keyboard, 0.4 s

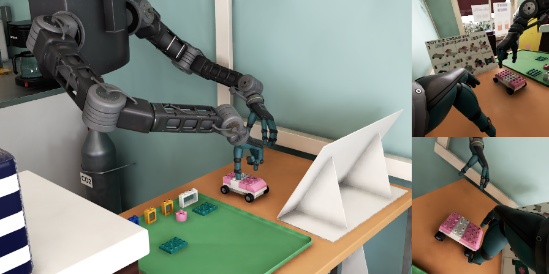R 106 679 1548, 0 100 0, 67 0 74, 47, tips 15 4 125, 15 88 125, 6 44 74, -10 40 66. L 151 668 1788, -24 90 -37, -60 16 78, 96, tips 15 12 123, 21 -106 124, 4 -106 125, -13 -107 122. Base. Camera 776, -1 34 94, 100 3 0

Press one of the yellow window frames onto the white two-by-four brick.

R> a76 f4 s35 x11 index 0 -3 0
